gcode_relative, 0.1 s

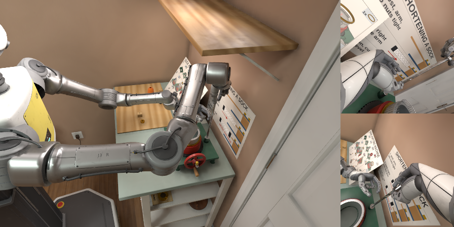R 827 -54 352, 6 4 -100, 78 62 7, 13, tips 16 36 134, 25 65 135, 7 64 135, -11 44 68. L 825 1 188, 7 -100 0, -100 -7 5, 30, tips 15 -28 134, 26 -74 136, 7 -74 135, -11 -43 71. Base. Camera 345 -651 898, 30 69 -66, 93 -37 4

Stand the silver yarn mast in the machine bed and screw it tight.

T1 G91 G1 X-0.8 Y0.3 Z0.1 A-0.3 B0.4 C-10.5 S0.0
T1 M100 (index) 0.0 -1.0 0.0
T1 M100 (middle) -0.2 -1.1 0.0
